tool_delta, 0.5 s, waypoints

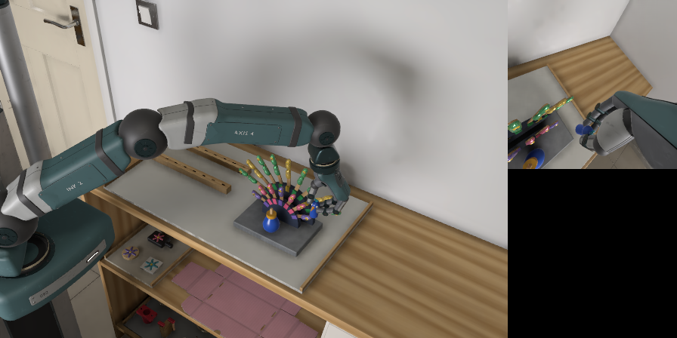R 147 890 1000, -44 87 25, 82 50 -28, 13, tips 15 32 124, 24 59 126, 6 60 125. Base. Camera 1075, 0 62 79, 100 0 0

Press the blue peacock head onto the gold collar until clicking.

R500500500500500500487t501504499i500497499m500498499 B432500500
